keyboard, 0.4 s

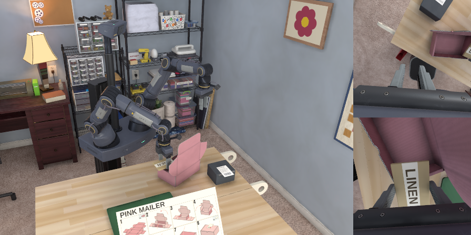R -59 999 1396, 0 100 1, 51 1 -86, 74. L 163 773 1644, 0 100 0, -67 0 -74, 30. Base. Camera 1120, 0 46 89, 100 -1 0

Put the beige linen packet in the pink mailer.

R> d49 f2 w37 q14 l1 x5
